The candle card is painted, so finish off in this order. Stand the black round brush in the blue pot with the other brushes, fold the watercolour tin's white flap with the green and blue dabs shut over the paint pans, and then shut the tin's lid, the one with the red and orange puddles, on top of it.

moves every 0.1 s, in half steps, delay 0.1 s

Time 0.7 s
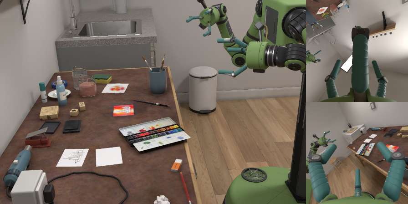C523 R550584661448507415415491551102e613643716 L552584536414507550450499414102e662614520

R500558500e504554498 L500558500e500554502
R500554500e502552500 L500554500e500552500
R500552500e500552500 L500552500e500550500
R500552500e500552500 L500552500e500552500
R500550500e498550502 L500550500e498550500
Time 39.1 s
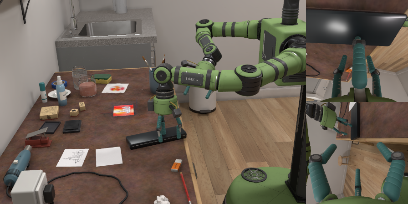C523 R538640604455545423437544563102e564602716 L507657543502599487565508575066e574606537

hold
hold
R494504496
hold
R494504496
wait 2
L503490490
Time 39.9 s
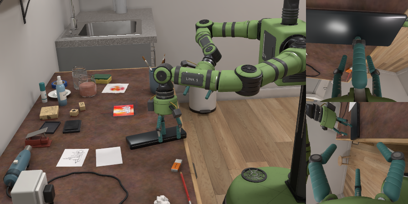C523 R538641603455545423437544563102e564602716 L507657543502599487565508575066e574606537

L507462493494500502506
L516440497493502513500
L527428508492504527510
L539430513491506537500
L541434513491506541507
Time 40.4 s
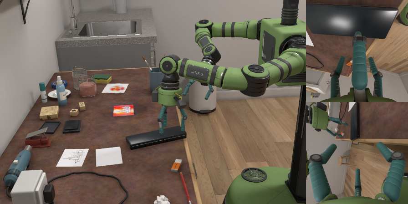C523 R538641603455545423437544563102e564602716 L512645543486597482565523573082e582603528

L543438513492506544500
L543440513492508544507
L543438515492508544500
L541438515492508544506
L539440513493506542500
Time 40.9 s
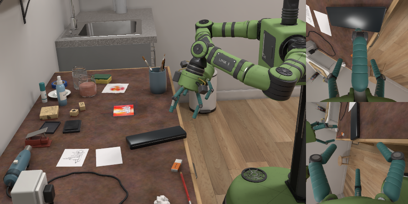C523 R538641603455545423437544563102e564602716 L521633546457587478558545568100e597601515

L537446513493506538500
L531458511496506530500
L521470508496504520500
L510484503499502510500
L504494502
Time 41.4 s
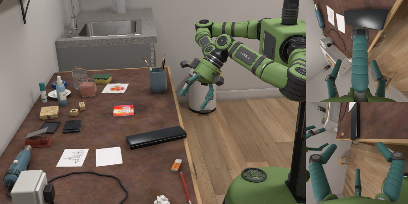C523 R538641603455546423437544563102e564602716 L527624548439576477549559564100e606600511

hold
hold
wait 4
L500498500
hold
hold
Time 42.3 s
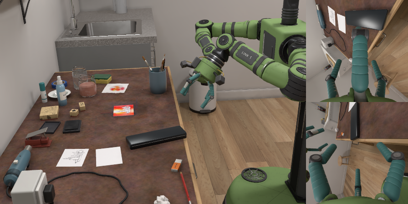C523 R538641603455546423437544563102e564602716 L527623548438575477549559564100e607600511

hold
hold
hold
hold
hold
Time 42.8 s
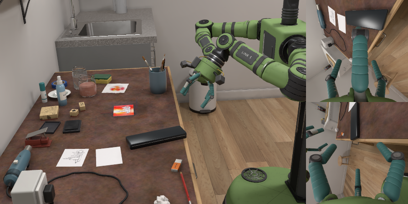C523 R538641603455546423437544563102e564602716 L527623548438575477549559564100e607600511

hold
hold
hold
hold
hold
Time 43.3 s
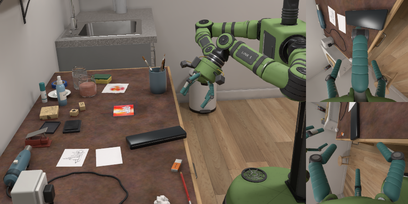C523 R538641603455546423437544563102e564602716 L527623548438575477549559564100e607600511

done
